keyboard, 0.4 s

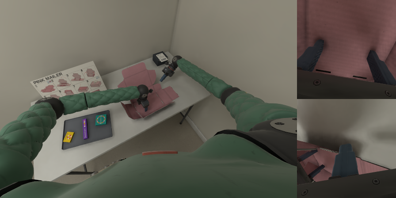R 116 826 709, -58 74 -34, 64 67 37, 0. L -42 866 470, 0 100 0, 50 0 -87, 80. Base. Camera 881, 0 85 53, 100 0 0

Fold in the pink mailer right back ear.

R> a8 f18 s4 L> f1
